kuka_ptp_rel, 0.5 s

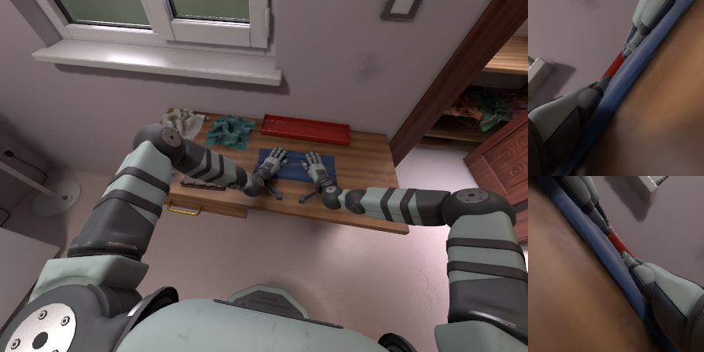R joints 84 28 49 92 -11 45 -70, 600 -84 765, 42 12 -90, 87 22 43, 25, tips 47 87 63, 23 120 81, 4 129 86, -15 122 82. L joints 93 14 36 90 -6 49 -48, 602 49 765, 43 -12 -90, -87 23 -44, 24, tips 47 -88 62, 23 -120 81, 4 -129 86, -15 -121 82. Torso joints 688. Base. Head 10 55. Camera 124 12 1411, 56 10 -82, 17 -98 0

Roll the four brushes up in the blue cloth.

R: PTP_REL {A1 -0.38, A2 -1.91, A3 1.27, A4 -6.02, A5 2.62, A6 -4.13, A7 2.21}
R: GRIP(25.5)
R: SET_thumb({thumb_x 0.8, thumb_y 0.2, thumb_z -0.8})
L: PTP_REL {A1 -1.02, A2 -1.14, A3 0.69, A4 -6.17, A5 1.23, A6 -4.63, A7 1.05}
L: GRIP(25.2)
L: SET_thumb({thumb_x -0.2, thumb_y -0.2, thumb_z -0.1})
